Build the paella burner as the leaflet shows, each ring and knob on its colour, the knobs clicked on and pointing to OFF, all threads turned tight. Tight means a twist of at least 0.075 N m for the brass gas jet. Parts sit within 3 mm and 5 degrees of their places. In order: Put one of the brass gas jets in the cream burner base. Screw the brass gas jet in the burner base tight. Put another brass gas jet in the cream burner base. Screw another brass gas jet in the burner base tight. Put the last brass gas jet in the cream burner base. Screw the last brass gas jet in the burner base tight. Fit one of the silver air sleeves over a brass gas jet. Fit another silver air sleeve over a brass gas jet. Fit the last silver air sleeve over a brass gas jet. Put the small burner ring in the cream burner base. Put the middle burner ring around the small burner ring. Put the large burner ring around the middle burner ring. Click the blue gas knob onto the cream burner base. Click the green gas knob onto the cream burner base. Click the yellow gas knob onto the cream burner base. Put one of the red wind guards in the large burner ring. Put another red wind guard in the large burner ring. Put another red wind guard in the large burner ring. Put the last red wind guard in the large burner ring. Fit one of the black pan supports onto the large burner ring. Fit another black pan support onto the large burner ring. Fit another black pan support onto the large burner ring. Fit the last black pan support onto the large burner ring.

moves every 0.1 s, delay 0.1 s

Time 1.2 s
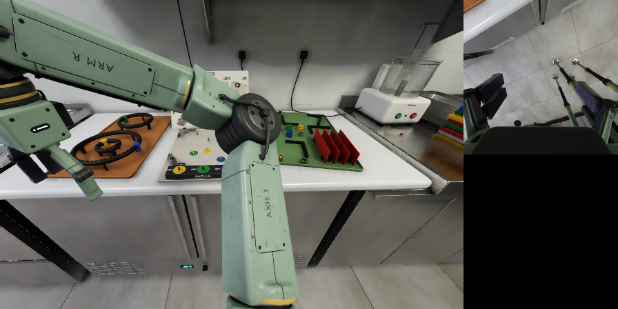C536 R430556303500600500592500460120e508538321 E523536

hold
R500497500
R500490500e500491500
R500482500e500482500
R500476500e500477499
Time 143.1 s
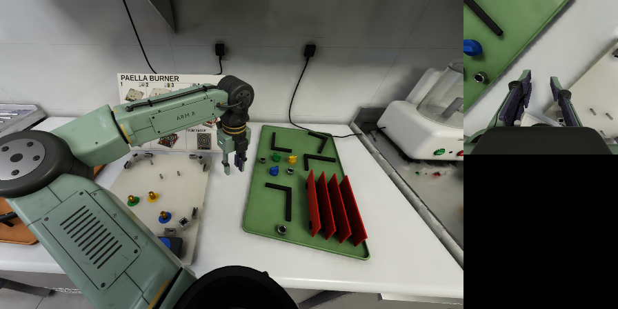C544 R506605347499600499418499442036e431550293 E503543

R549507537501479500500e540509547
R543506533501482499500e536514540
R537506528501485499500
R527503520501488500500
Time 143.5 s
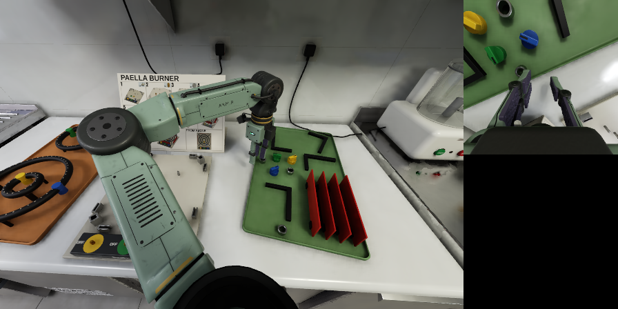C544 R526608362499600498438498422036e448552313 E503543

R516502512501492500500
R507500506
hold
hold
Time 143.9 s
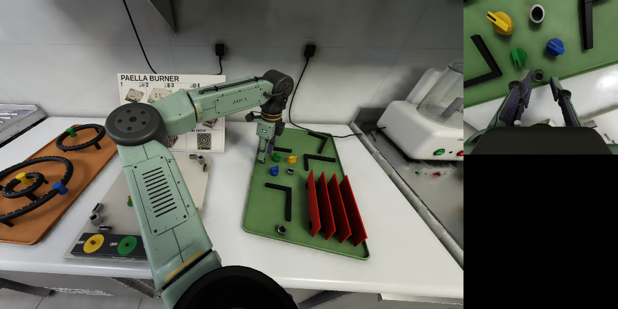C544 R532608366499600499446499416036e456552319 E503543

hold
hold
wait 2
R500506502
R500513504
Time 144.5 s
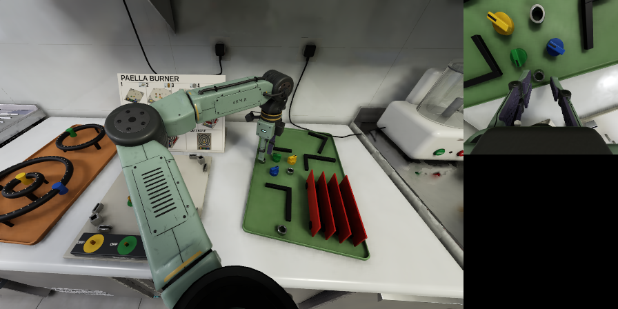C544 R532608366499600499446499416036e456552319 E503543

R500518504
R500518502e498506501
R500514501
R499507501501500499500
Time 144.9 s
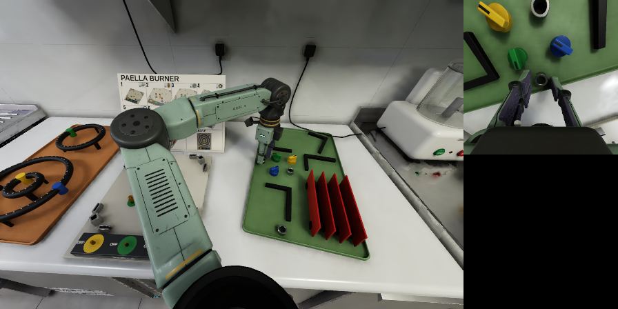C544 R532615368500600499446499416036e456556320 E503543

R500503500
hold
hold
R500500500500500500464
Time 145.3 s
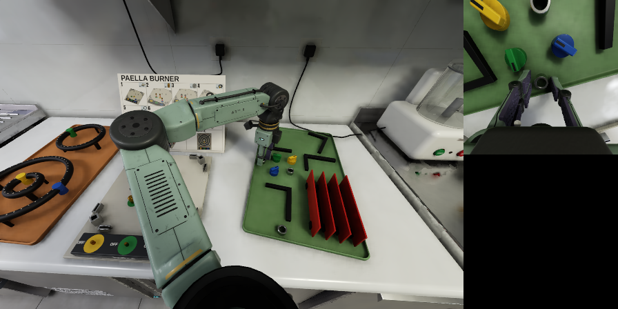C544 R532617368500600500446500416036e455557320 E503543

hold
hold
hold
hold
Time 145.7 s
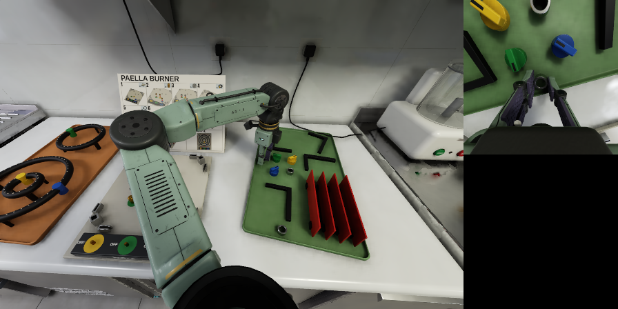C544 R532617368500600500446500416024e455557320 E503543

hold
hold
hold
hold
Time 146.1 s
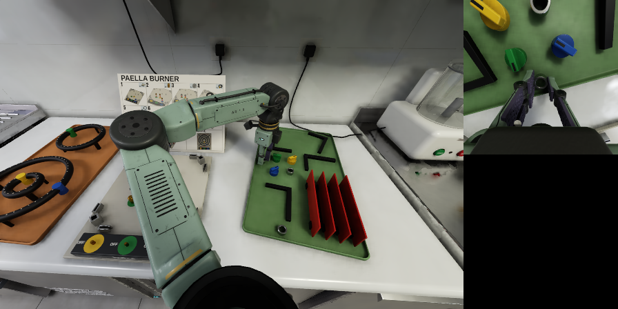C544 R532617368500600500446500416023e455557320 E503543

hold
R500495500
R498488499
R490479496500496501500
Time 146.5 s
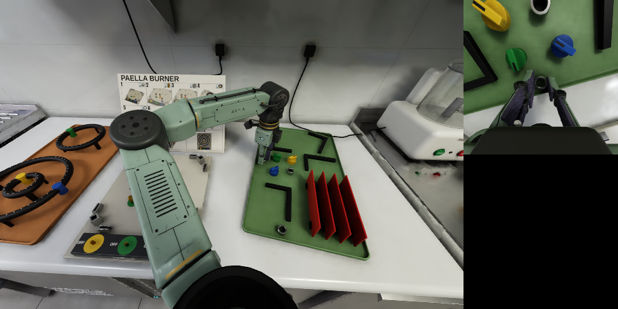C544 R532616368500600500446500416023e455556319 E503543

R481474491500490501500e487482484
R467476485500483500500e475482474
R455482479499478500500e466486465
R446490475499473500500e458502462
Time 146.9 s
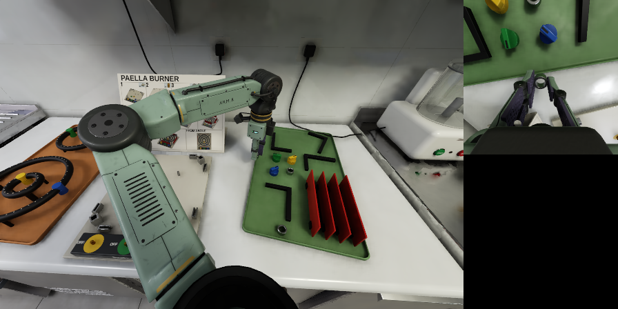C544 R521606363500600501462501408023e449550313 E503543

R442497473499470500500e457511459
R441500473499470500500e460507453
R439501472499469500500e465500446
R439500472499469500500e470497443
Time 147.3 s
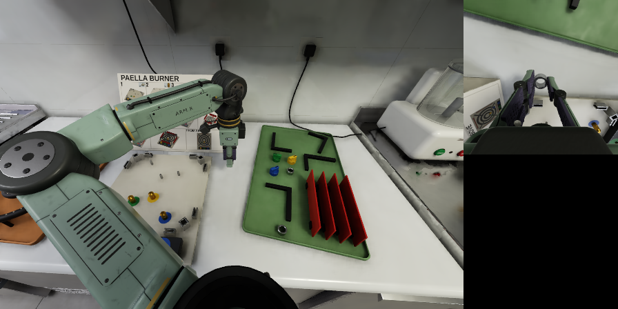C544 R497604352500600501504501400023e431551295 E503543

R440500472499470500500e475498443
R441500473499470500500e480498443
R441501473499470500500e485499443
R439501472499469500500e490500443
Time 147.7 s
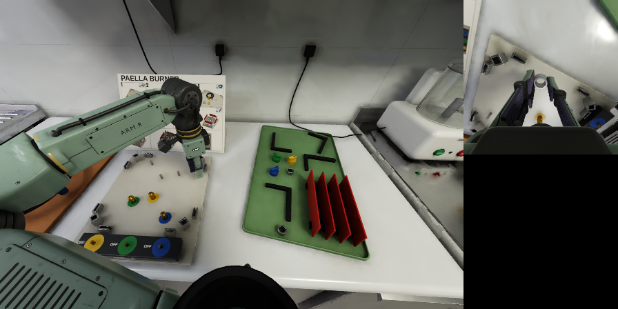C544 R471604340501600501548500412023e419551270 E503543

R441501472499470501500e494500446
R447500475499473501500e497500455
R453500479499477501500e499500462
R468501485500484500500e501500475
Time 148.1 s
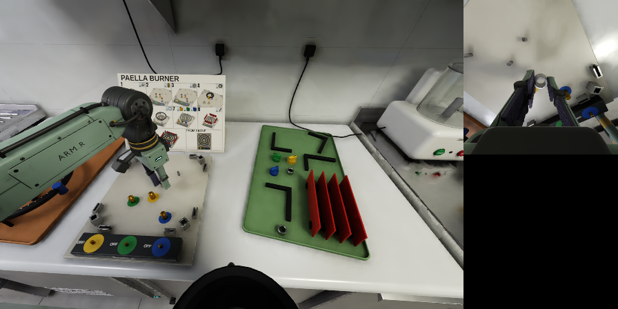C544 R447604330501600500579500439023e416551247 E503543

R480501491500490500500
R491500496500495501500
hold
hold
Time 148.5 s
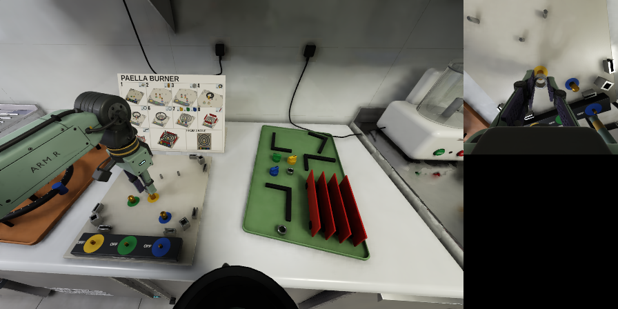C544 R439605326500600500587500451023e416551239 E503543

hold
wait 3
R500504500
R499508499
R499512499
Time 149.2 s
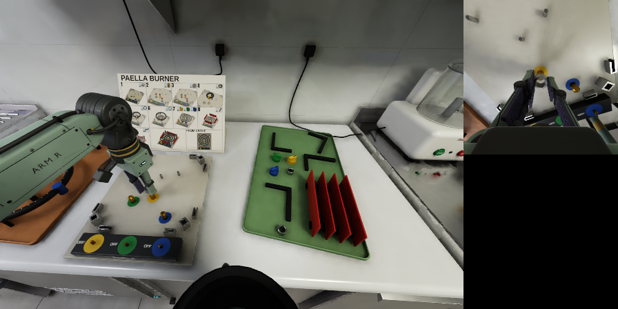C544 R439606326500600500587500450023e416552239 E503543

R499514500
R500515500
R500515500e499504501
R500511500
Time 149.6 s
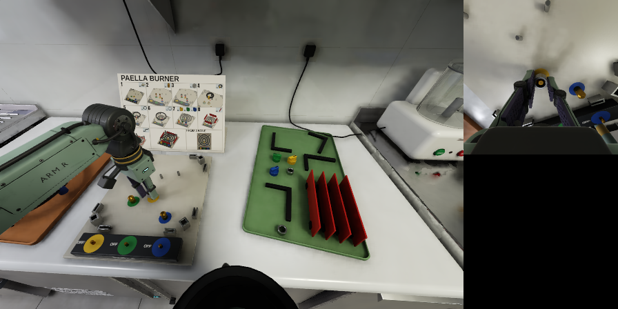C544 R439612326500600500587500451023e415555239 E503543

R500507500
hold
hold
hold
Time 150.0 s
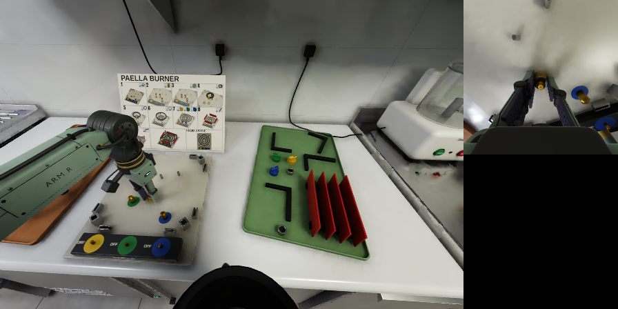C544 R439615326500600500587500451023e415556238 E503543

R500500500499500500510
hold
hold
hold
hold
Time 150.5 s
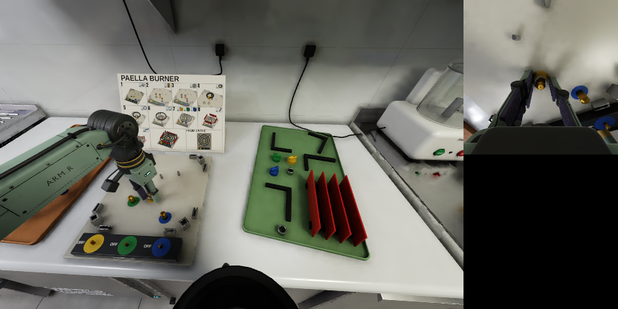C544 R439615326500600499587500451033e415556239 E503543

hold
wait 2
R500495500
R500490500
R500484500
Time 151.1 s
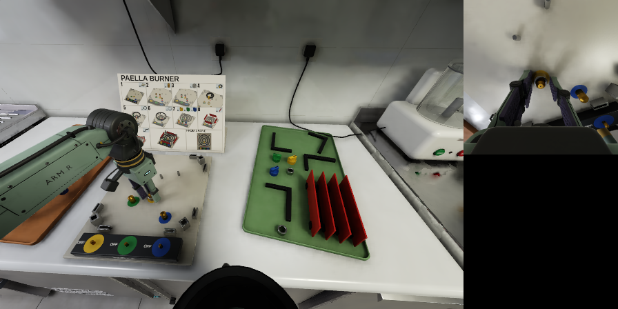C544 R439613326500600499587500451033e415555239 E503543

R501481500500500500503
R507483501
R516487504e503489507
R529493508e503488515
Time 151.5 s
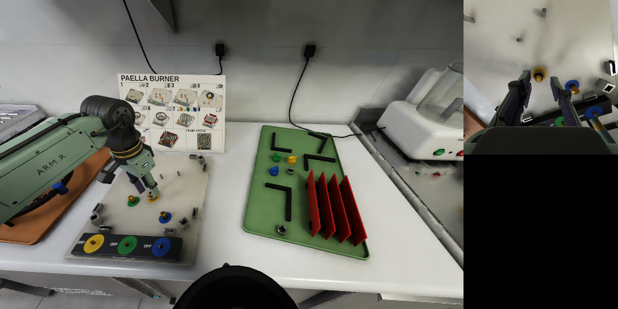C544 R441606326500600500587500451036e416553239 E503543

R542498511e503489523
R552500513e499503535
R557500515500499500500e500505543
R559501516e505497545
